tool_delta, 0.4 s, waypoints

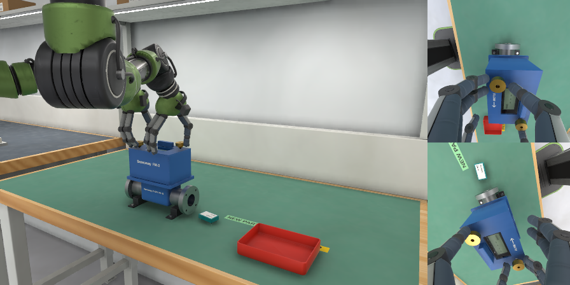R -123 195 892, -7 99 8, -74 0 -67, 98, tips 0 -58 145, 12 57 147, -12 57 147. L -221 196 951, 8 99 -6, 59 0 81, 33, tips 0 25 145, 12 -24 147, -12 -24 147. Base. Camera 404, 0 21 98, 100 0 0

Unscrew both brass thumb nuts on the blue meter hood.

R484493501500501499501t500499500i500500500m500500500 L501499500500499501501t500501500i500500500m500500500 B500500500
